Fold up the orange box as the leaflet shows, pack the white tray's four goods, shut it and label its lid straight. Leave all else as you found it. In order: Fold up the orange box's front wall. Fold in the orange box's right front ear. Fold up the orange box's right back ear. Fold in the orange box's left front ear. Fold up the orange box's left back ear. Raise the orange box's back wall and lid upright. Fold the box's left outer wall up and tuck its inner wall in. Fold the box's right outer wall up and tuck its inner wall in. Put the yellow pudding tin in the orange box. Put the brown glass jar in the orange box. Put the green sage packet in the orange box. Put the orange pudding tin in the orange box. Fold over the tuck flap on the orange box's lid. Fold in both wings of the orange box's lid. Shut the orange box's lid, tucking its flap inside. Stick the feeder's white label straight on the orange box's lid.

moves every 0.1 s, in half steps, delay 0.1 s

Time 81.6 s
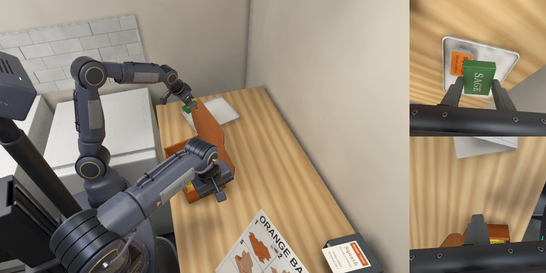C545 R498686366518598509411520459000e438616301 L469705500533591524442500581048e396618444

L431464425499508502500
L436466422500508500500
L445470413500510500500
L462482404499510502500
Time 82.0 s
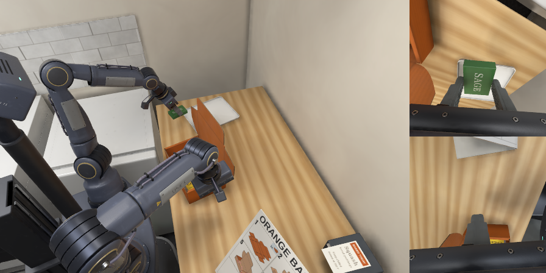C545 R498686366518598509411520459000e438616301 L455698483535591522448500585048e371616440

L481496398499508502500
L504508395499506502500
L519516399499506502500
L527522400499506502500
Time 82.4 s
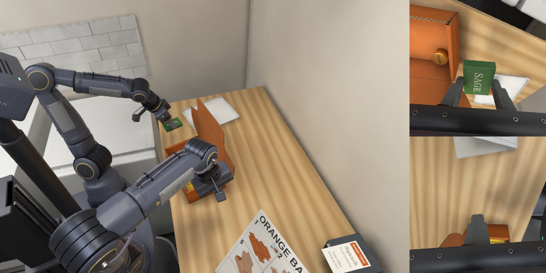C545 R498686366518598509411520459000e438616301 L453699462536591519453500588048e358619441

L529524402500506500500
L531524403500506500500
L528524406500506500500
L516514442
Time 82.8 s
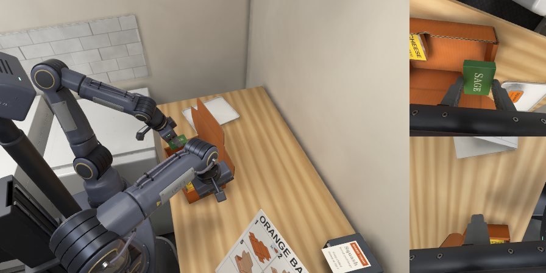C545 R498686366518598509411520459000e438616301 L460705438536591518457499590048e370616440

hold
L498498499
L499498502498500499500
hold
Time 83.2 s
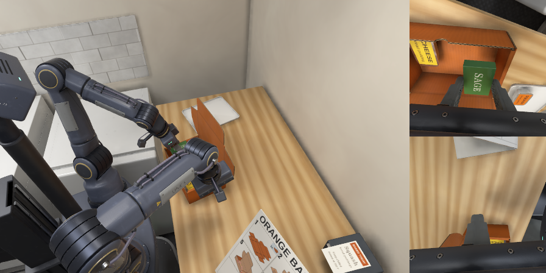C545 R498686366518598509411520459000e438616301 L461705436537591517458500591048e371616440

L498504499
L497538500
L498574503
L499586502
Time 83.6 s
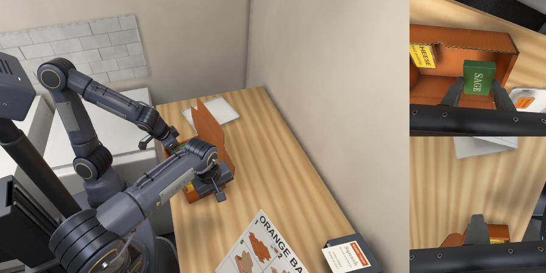C545 R498686366518598509411520459000e438616301 L461711436537591517457500591048e373615439

L500578500
L497560498
L496542499
L496526499
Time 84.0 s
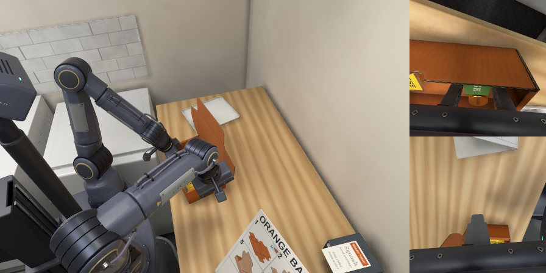C545 R498686366518598509411520459000e438616301 L461727436537591517458500591048e387615436

L497516500500500500508
L498506499
hold
hold
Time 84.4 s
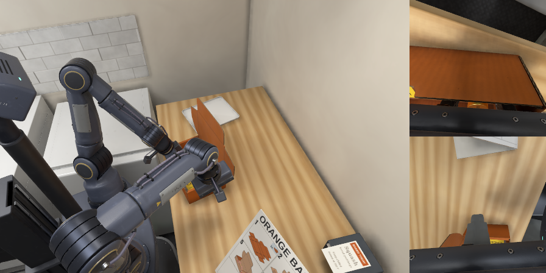C545 R498686366518598509411520459000e438616301 L461730436537591517457500590052e392615435

hold
hold
L483456492
L465414486501500498540
L456398489500500500540
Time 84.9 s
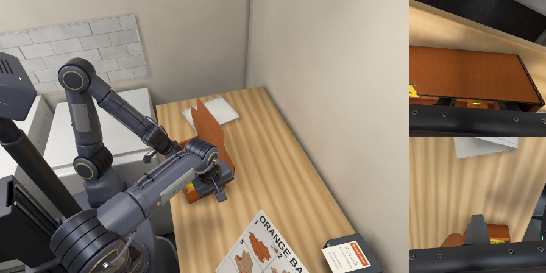C545 R499686366518598509411520459000e438616301 L459723435537591517457500590063e379615438

L462410501499504502535
L474436521501516506500
L484466538503530510500
L492488554504536511500
